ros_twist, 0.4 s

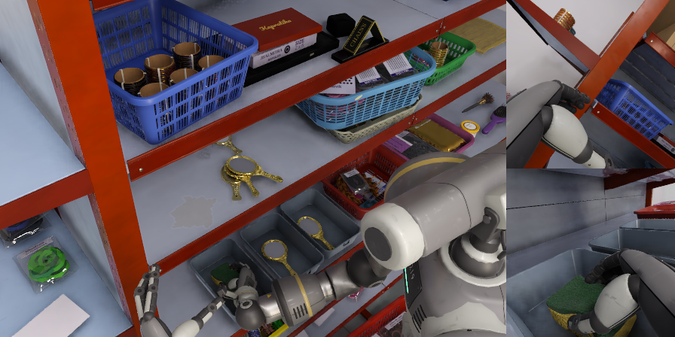R 479 -298 833, 65 -42 -63, -40 -90 18, 45, tips 13 9 105, 18 66 105, 3 66 106, -11 64 103, -24 60 92. L 455 115 1399, -19 -98 -1, -94 19 -27, 81, tips 13 10 103, 18 -89 104, 3 -89 105, -11 -90 102, -24 -88 86. Camera 319 477 1976, 9 -73 -68, -99 -14 2

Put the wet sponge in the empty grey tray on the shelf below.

right_twist: {linear: {x: 0.021, y: -0.010, z: -0.012}, angular: {x: 0.03, y: 0.05, z: 0.00}}
right_gripper: {position: 0.058}
right_thumb: {thumb_x: -0.002, thumb_y: -0.039, thumb_z: 0.003}
right_index: {index_x: 0.000, index_y: 0.038, index_z: 0.003}
right_middle: {middle_x: 0.000, middle_y: 0.038, middle_z: 0.002}
right_ring: {ring_x: 0.000, ring_y: 0.039, ring_z: 0.001}
right_little: {little_x: -0.001, little_y: 0.044, little_z: -0.002}
left_twist: {linear: {x: 0.000, y: 0.000, z: 0.000}, angular: {x: 0.00, y: 0.00, z: 0.00}}
left_gripper: {position: 0.081}
left_thumb: {thumb_x: 0.000, thumb_y: 0.000, thumb_z: 0.000}
left_index: {index_x: 0.000, index_y: 0.000, index_z: 0.000}
left_middle: {middle_x: 0.000, middle_y: 0.000, middle_z: 0.000}
left_ring: {ring_x: 0.000, ring_y: 0.000, ring_z: 0.000}
left_little: {little_x: 0.000, little_y: 0.000, little_z: 0.000}
